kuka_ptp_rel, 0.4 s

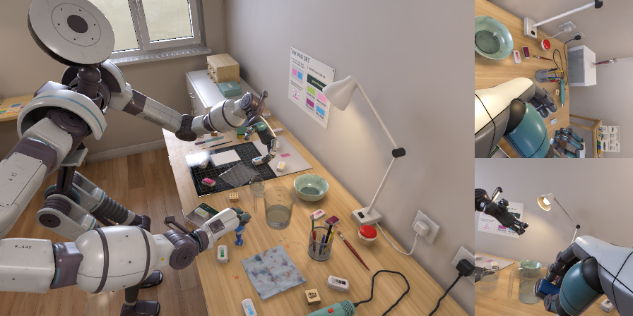R joints 71 97 -79 122 66 15 33, 573 -384 183, 39 54 -75, 84 13 53, 22, tips 21 36 153, 34 78 154, 9 78 154. L joints 68 17 -33 96 88 -73 84, 692 -149 324, -49 -87 2, -63 37 68, 83, tips 22 -6 153, 34 -110 155, 9 -110 155. Torso joints 454. Base. Camera 527 -1075 935, 8 82 -57, 99 -13 -5

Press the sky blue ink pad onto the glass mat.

R: PTP_REL {A1 0.14, A2 -4.78, A3 -0.60, A4 -0.23, A5 6.62, A6 13.08, A7 -1.61}
R: GRIP(7.0)
L: PTP_REL {A1 0.07, A2 -1.31, A3 -1.29, A4 -1.94, A5 0.38, A6 -0.83, A7 -1.80}
L: GRIP(83.0)
